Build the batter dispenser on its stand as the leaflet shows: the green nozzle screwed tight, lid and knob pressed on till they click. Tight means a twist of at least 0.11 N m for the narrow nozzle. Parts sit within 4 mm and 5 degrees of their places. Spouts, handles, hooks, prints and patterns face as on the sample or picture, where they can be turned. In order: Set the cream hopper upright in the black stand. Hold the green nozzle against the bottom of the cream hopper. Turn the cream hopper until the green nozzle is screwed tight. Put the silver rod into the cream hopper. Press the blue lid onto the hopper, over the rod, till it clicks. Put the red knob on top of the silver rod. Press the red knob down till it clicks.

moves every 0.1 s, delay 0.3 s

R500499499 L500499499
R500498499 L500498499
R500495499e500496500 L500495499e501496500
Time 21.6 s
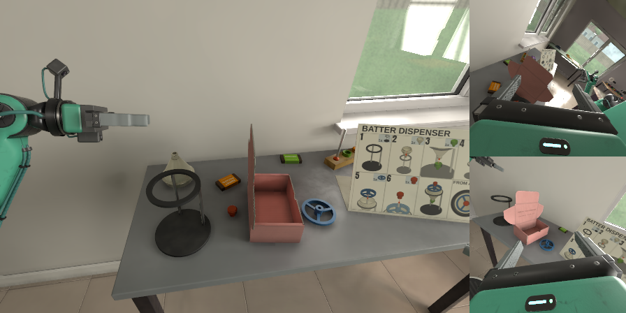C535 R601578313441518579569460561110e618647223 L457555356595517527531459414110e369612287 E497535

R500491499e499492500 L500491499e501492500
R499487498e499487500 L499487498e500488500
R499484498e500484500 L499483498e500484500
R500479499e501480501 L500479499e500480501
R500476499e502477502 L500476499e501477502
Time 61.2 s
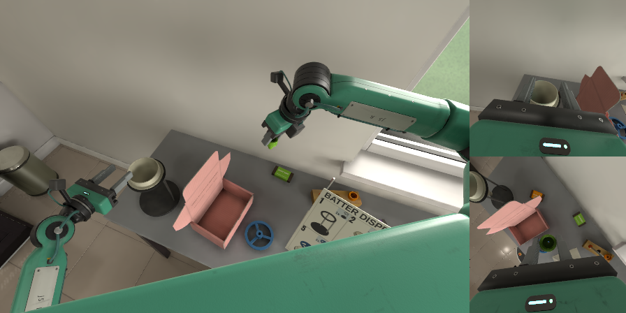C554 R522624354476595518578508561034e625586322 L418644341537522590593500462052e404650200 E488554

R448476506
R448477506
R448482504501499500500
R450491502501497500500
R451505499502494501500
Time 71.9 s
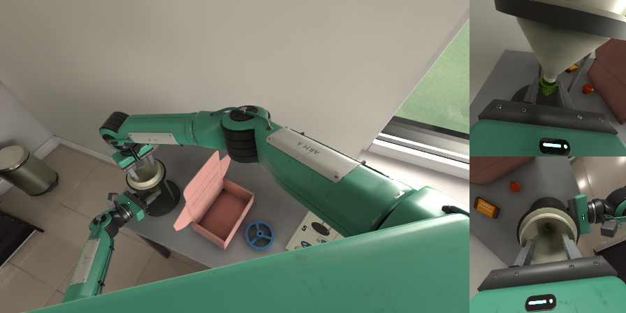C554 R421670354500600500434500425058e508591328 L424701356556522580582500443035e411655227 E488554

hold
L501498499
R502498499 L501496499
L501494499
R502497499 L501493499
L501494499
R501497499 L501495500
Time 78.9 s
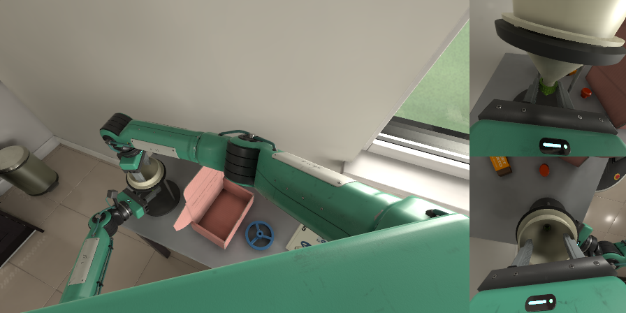C554 R421670354500600500510500401063e509605321 L424697357556522580582500443035e411655226 E488554

R501498499500445500500e496496500
R501498499500445500500
R501498499500445500500
R502498499500446501500
R502499499500446501500
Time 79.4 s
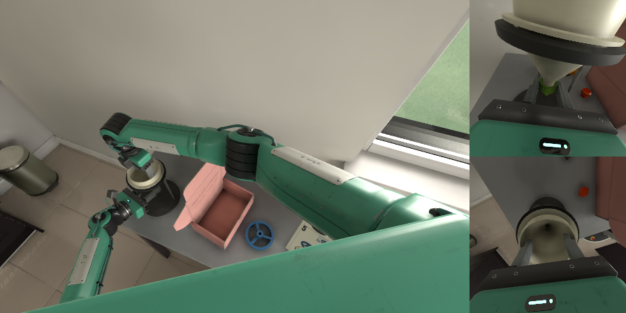C554 R421670354500600500589500454063e509601323 L424697357556523580582500443035e410655226 E488554

R502499499500445500500
R501498499500445500500
R501498499500445500500
R501499499500446500500
R502499499500446500500
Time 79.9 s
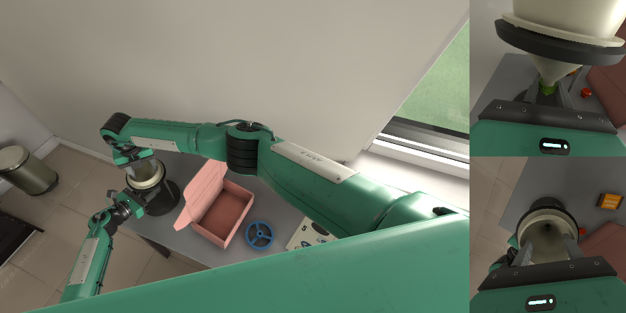C554 R421670354500600500587500550063e509599325 L424697357556523580582500443035e410655225 E488554

R502498499500445501500
R502498499500445501500
R501498499500445500500
R501499499500446500500
R501499499500446500500
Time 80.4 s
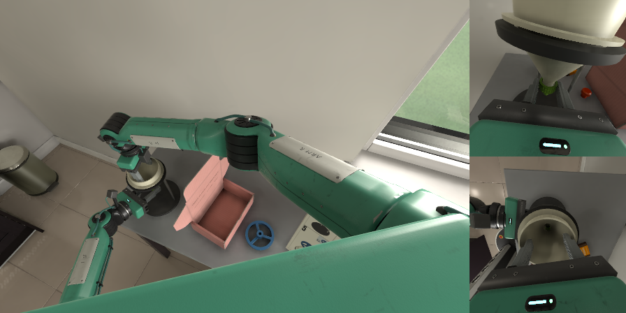C554 R421670354499600501505499600063e509596327 L424697357556522580582500443035e411655226 E488554

R502499499500445500500
R502498499500445500500e497500498
R502498498500445500500
R502499498500445500500
R501498499500446500500
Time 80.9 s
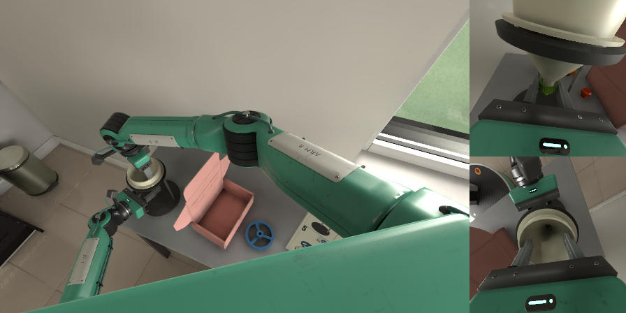C554 R421670354499600501419499559063e509593327 L424697357556522580582500443035e411655226 E488554

R501499499500446500500
R501499499500445500500
R502498499500445500500
R502498499500445500500
R501498499500449500520
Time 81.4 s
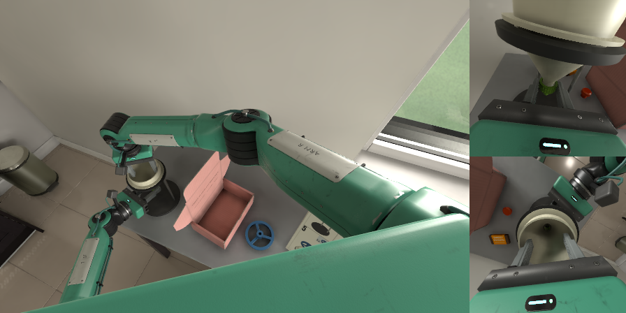C554 R421670354499600501407500464063e509592328 L424697357556522580582500443035e411655226 E488554

R501499499500468500500
R501499499500488500500
R502499499
hold
hold
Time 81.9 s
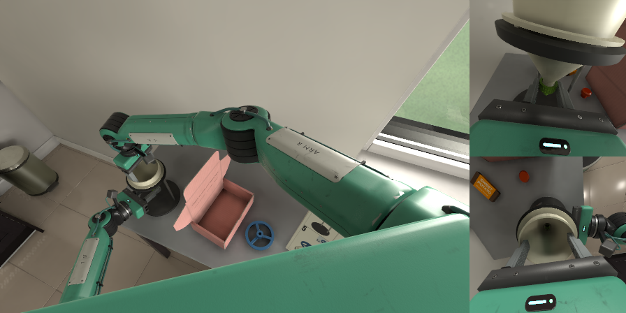C554 R421670354499600500460500408080e508591328 L424697357555523580582500443035e411655226 E488554

hold
R502499499500522500500
R502499499500544500500
R502499498500554500500
R502499498500555500500
R502499498500555500500e498506496
R502499498499555500500
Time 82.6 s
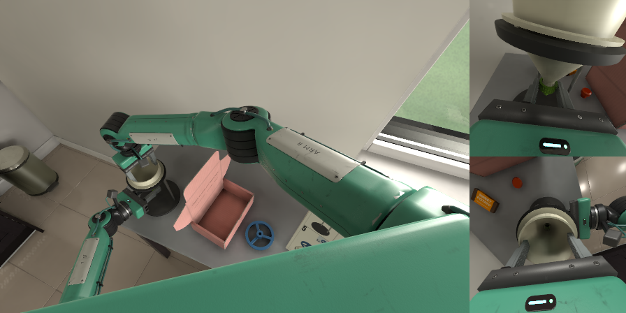C554 R421670354499600500434500425080e508591328 L424697357556523580582500443035e410655226 E488554

R502499498499555500500 L501498500
R502499498499554500500
R501499498499554500500
R501499498499555500500
R501499497499555500500 L502497500
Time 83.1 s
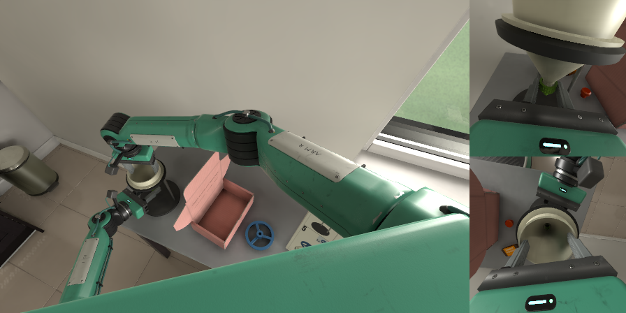C554 R421670354499600501401499515080e509593328 L424697357556523580582499443035e410655226 E488554

R502499497499555501500
R501499497499555501500e498507495
R501499498499554501500
R501499498498554501500
R501499498499555501500
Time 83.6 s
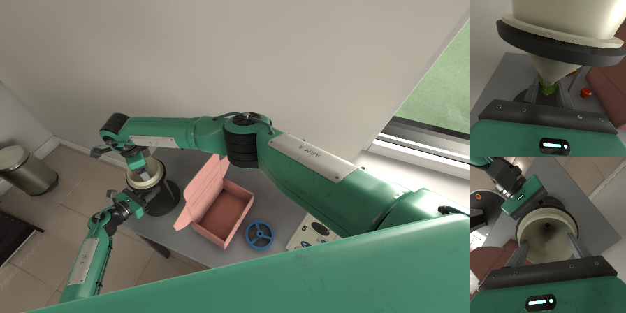C554 R421670354500600502459498591080e509594327 L424697357556523580582499443035e410655226 E488554

R500499498499555501500
R500499498499555501500
R501499498499555501500
R501499498500554501500
R501499499500554501500e499508495
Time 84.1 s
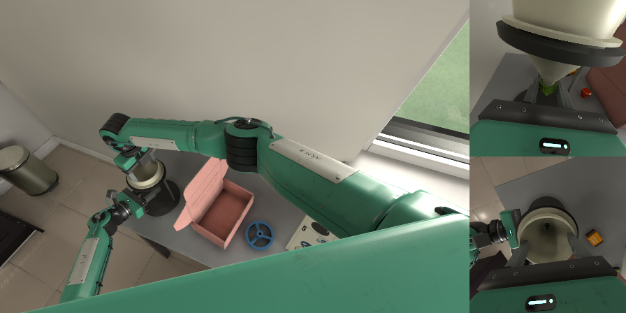C554 R421670354501600501554499584080e509597326 L424697357555523580582500443035e410655226 E488554

R501499499500555502500 L502497499
R501499499500555501500
R501499499500555501500
R501500499501555501500
R501500499501554501500
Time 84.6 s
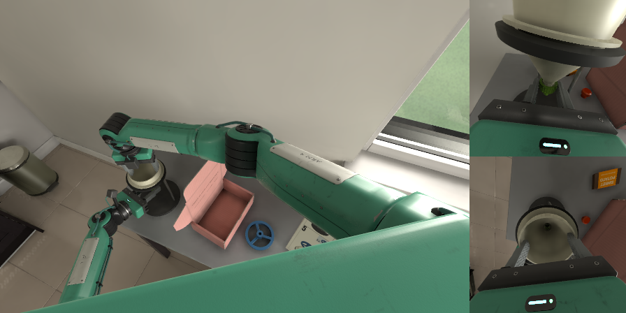C554 R421670354500600501600500500080e509600324 L424697357555523580582500443035e410655225 E488554

R502500500500554501500
R502500499500555501500
R502500499501555500500
R502500499500551500500
R502500499500533500500
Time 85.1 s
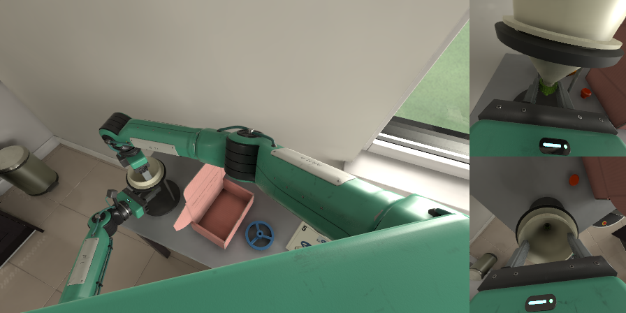C554 R421670354500600500554500416080e509602323 L425696357556523580582500443035e410655225 E488554

hold
L501497500
hold
R503500499500500500490
R503500499500500500490
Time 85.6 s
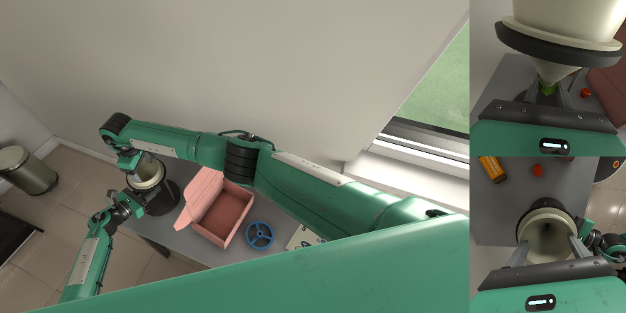C554 R421670354500600500487500401080e508604321 L425696357556523580582500443035e410655225 E488554

R502499499500499500490
R501498499500499500493
hold
hold
R502499499500497501500 L501499499
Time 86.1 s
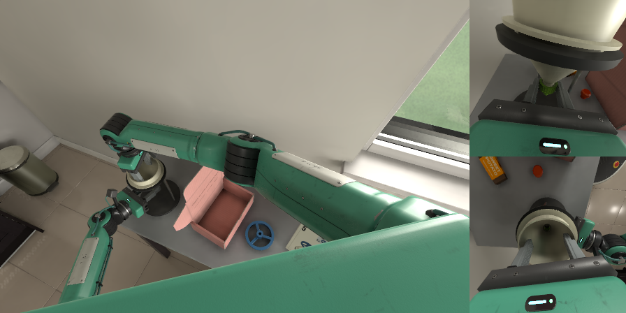C554 R421670354500600501488501401062e509605321 L425696357556522580582500443035e410655225 E488554

R502499499500480501500
R502499499500461500500e497497500
R501498499500451500500
R501498499500449500500
R501498499500449500500
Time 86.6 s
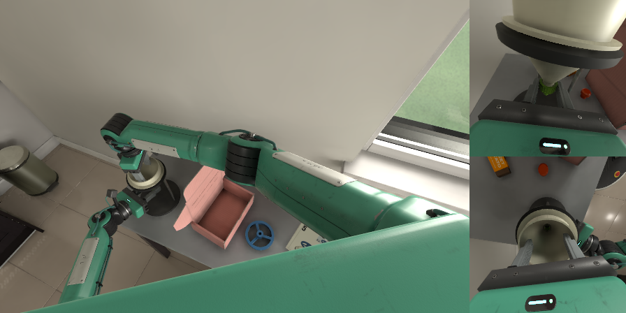C554 R421670354499600500507501400063e509604322 L424696357556522580582500443035e410655225 E488554

R502498499500449500500
R502498499500449501500
R502498499500449501500
R501499499500449500500
R501499499500450500500
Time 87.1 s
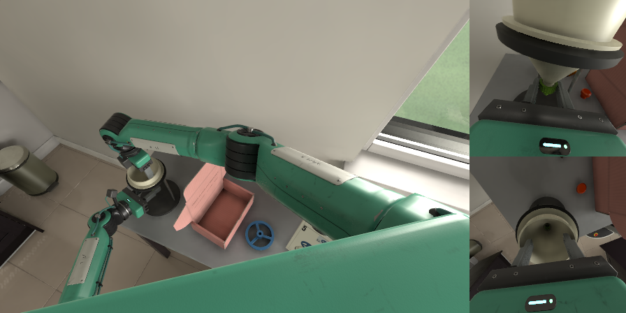C554 R421670354500600500584500446063e509602323 L425696357556522580582500443035e410655225 E488554

R501498499500450500500
R501498499500449501500
R502499499500449501500
R502499499500449500500
R502498499500449500500
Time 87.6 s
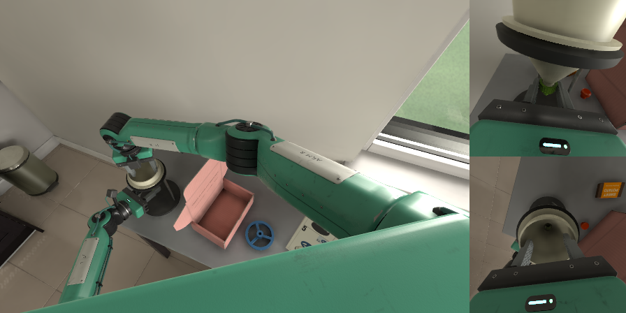C554 R421670354500600500594500535063e509599325 L425696357556522580582500443035e410655225 E488554

R501498498500453500520
R501499499500470500500
hold
hold
hold
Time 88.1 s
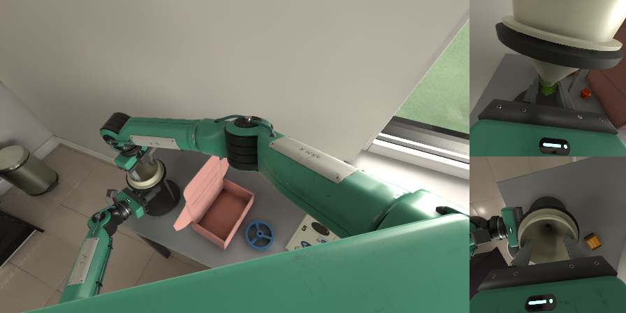C554 R421670354500600500533500594074e509596326 L425696357556522580582500443035e410655225 E488554

hold
R502498499500520501500e499506497
R502498499500541501500
R502499498500550500500
R501499498500551500500
R501499498500551500500
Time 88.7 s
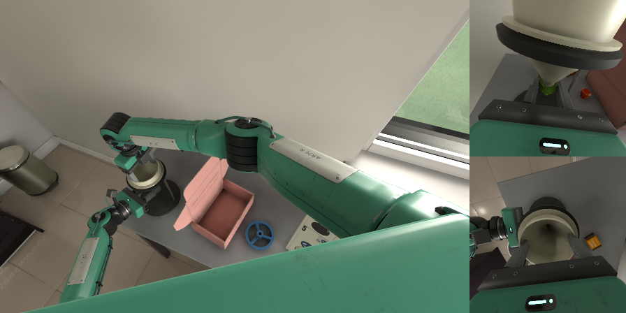C554 R421670354499600500547500588081e509597326 L425696357556523580582500443035e410655225 E488554

R502498498500551500500
R502498498499551500500
R502498499499551500500 L501498500
R502499499499551500500
R502499498499548500500 L501498500501499501507
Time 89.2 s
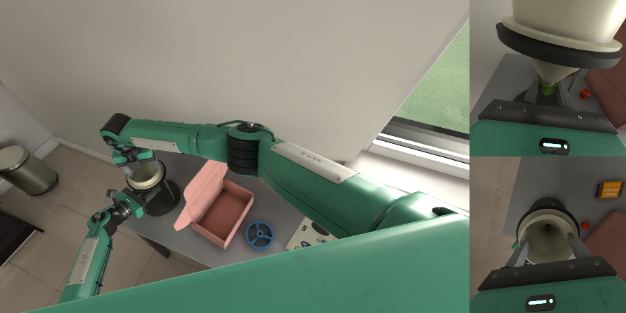C554 R421670354499600501599501515081e510599325 L425696357556522580582499443035e410655225 E488554

R502499498499537500500
R503499499499525499500
R502499499499519499500
R502499498499517499500
R502498498499517499500 L501498499500500500500
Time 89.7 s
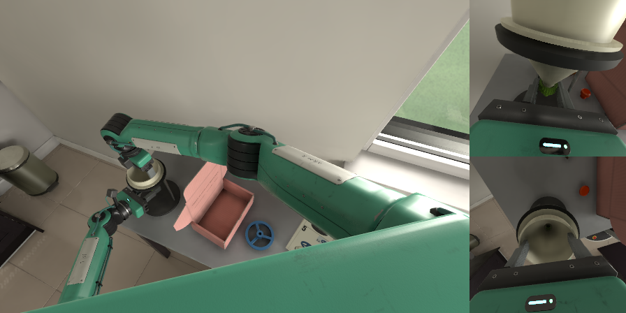C554 R421670354499600501580502441081e510602324 L425696357556523580582500443035e410655226 E488554

R502498498499519500500
R502499498499531500500e495505494
R502499498499541499500
R502499498499536499500
R502498498500525499500
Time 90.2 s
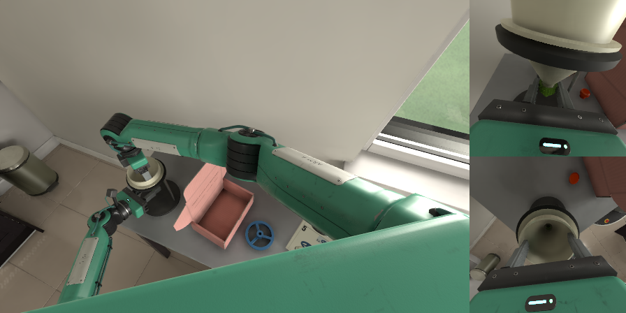C554 R421670354499600501555501417081e510602323 L425696357556523580582499442036e410655225 E488554

R502498499500519500500
R502498499499517500500
R502499499499517500500
R502499499499516499500
R502499499500510499500
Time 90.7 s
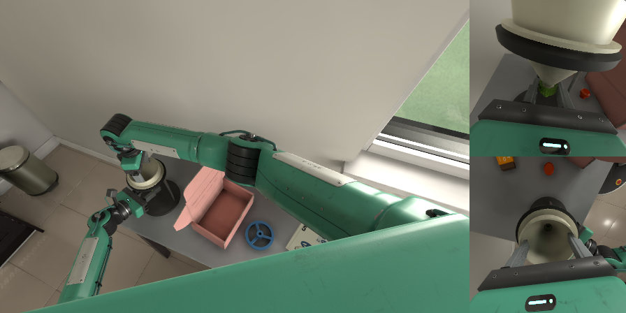C554 R421670354499600501506501400081e509605322 L425696357556523580582500442036e410655226 E488554

L500498499
hold
hold
R502498499500501499490
R502498499500501499490
R502498499500500500490
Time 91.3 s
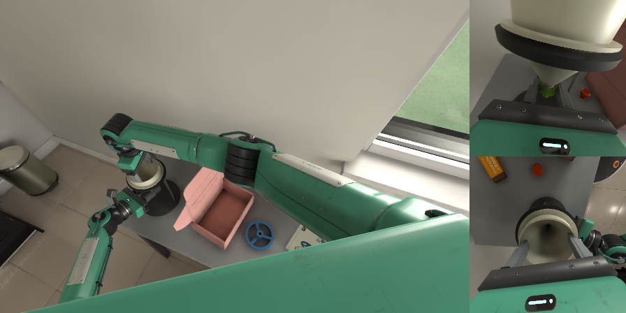C554 R421670354499600500488500401081e509605321 L425696357556523580582500443035e410655225 E488554

R502499499500500500492
R502499499500500500500
hold
R501499498500489500500
R502499499500469500500
